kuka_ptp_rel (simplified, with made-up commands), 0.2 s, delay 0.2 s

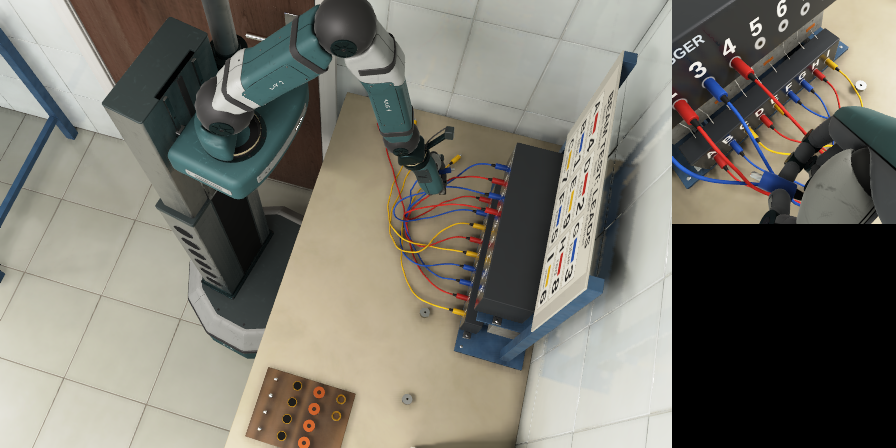R joints -25 36 130 -12 96, 470 223 1070, 11 71 -70, 50 -65 -58, 1, tips 18 35 106, 19 57 107, 6 45 63. Torso joints 877. Base. Camera 575 -499 2420, -18 33 -93, 88 47 -1

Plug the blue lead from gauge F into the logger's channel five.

PTP_REL {A1 3.41, A2 2.84, A3 -5.86, A4 4.78, A5 4.56}
GRIP(0.0)
